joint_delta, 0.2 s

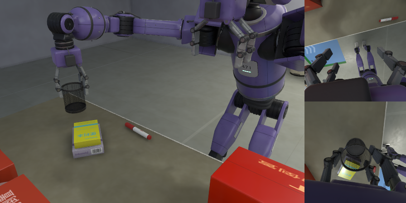R joints 94 84 -50 75 91 -99 -58, 642 -439 147, 0 0 -100, -95 30 0, 75. L joints 149 69 -84 108 123 -97 73, 483 68 328, 0 0 -100, 0 -100 0, 128. Torso joints 381. Camera 1090 379 530, -66 -60 -44, -67 75 -1

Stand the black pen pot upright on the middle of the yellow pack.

R535451502502481473550491 L500501500501500500500500
